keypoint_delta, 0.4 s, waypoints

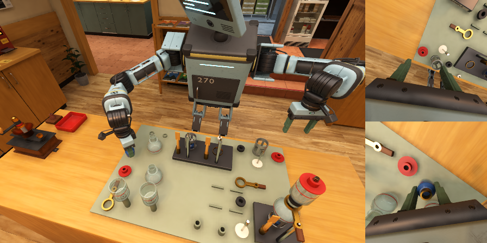R -259 665 516, 0 100 -1, -53 0 85, 42. L 449 510 497, 0 100 -1, -100 0 6, 74. Base. Camera 750, -1 68 73, 100 1 0

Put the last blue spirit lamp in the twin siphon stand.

R548430528500501512499501486 L500500500 B500500500
